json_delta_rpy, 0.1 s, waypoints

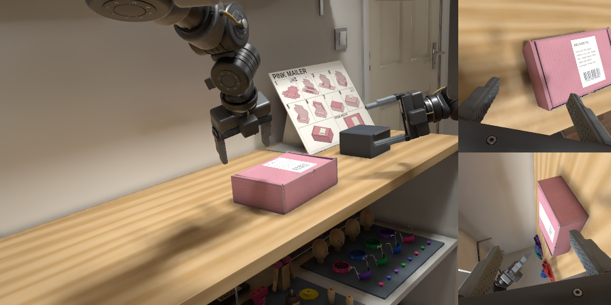R 444 -197 142, 71 67 -21, -15 -14 -98, 88. L 535 175 160, 38 -39 -84, -41 -88 22, 88. Base. Camera -101 793 384, 72 -65 -25, -68 -72 -9

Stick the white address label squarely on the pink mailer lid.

{"right": {"position": {"x": -0.7, "y": -5.7, "z": 1.3}, "rotation": {"roll": 0.1, "pitch": 0.0, "yaw": 0.1}}, "left": {"position": {"x": 0.6, "y": 6.2, "z": 1.7}, "rotation": {"roll": -0.5, "pitch": -0.2, "yaw": -0.7}}, "base": {"forward": 0.1, "left": 0.0, "turn_left": 0.0}}
